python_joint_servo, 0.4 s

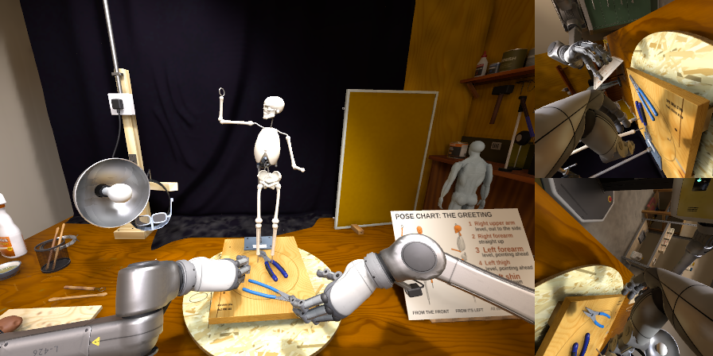R joints 51 65 -42 112 -70 51 58, 560 -105 158, 72 51 -47, -68 65 -33, 79, tips 11 3 134, 25 99 135, 7 99 135, -11 99 131. L joints 53 62 -60 132 18 -40 -14, 635 97 162, 92 -6 -40, 8 100 3, 24, tips 15 -31 134, 25 -71 136, 6 -71 136, -11 -72 131. Torso joints 554. Base. Head 0 15. Camera 148 0 541, 96 0 -26, 0 -100 0
right.servo_j([0.884, 1.141, -0.737, 1.959, -1.230, 0.891, 1.009])
right.gripper.move(0.079)
right.move_thumb(0.011, 0.003, 0.134)
right.move_index(0.025, 0.099, 0.135)
right.move_middle(0.007, 0.099, 0.135)
right.move_ring(-0.011, 0.099, 0.131)
left.servo_j([0.924, 1.087, -1.051, 2.312, 0.318, -0.700, -0.243])
left.gripper.move(0.024)
left.move_thumb(0.015, -0.031, 0.134)
left.move_index(0.025, -0.071, 0.136)
left.move_middle(0.006, -0.071, 0.136)
left.move_ring(-0.011, -0.072, 0.131)
torso.move(0.554)
base.move(0.000, 0.000, 0.000)
head.move(-0.001, 0.262)

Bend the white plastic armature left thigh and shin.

right.servo_j([0.969, 1.056, -0.887, 1.940, -1.471, 0.793, 1.413])
right.move_thumb(0.011, 0.004, 0.134)
right.move_middle(0.007, 0.099, 0.136)
right.move_ring(-0.011, 0.100, 0.131)
left.servo_j([0.905, 0.808, -1.068, 2.123, 0.060, -0.691, -0.314])
left.move_thumb(0.016, -0.031, 0.135)
